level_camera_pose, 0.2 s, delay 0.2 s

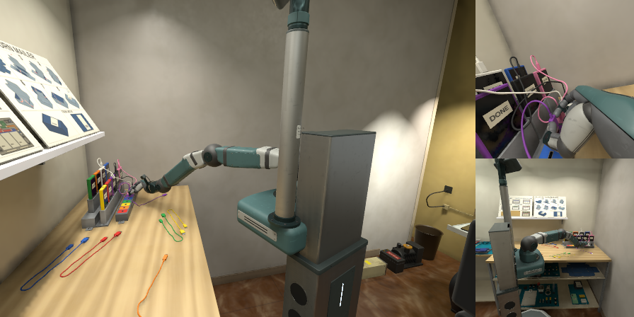R -572 442 1181, -89 44 -15, -22 -11 97, 4, tips 18 33 107, 19 60 108, 7 45 62. Base. Camera 501, 1 20 98, 100 -3 0
R357610545411544485478489597004t500500500i500500500m500500500 B500500500

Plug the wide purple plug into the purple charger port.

R357613545411544485478489597000t501510495i501491495
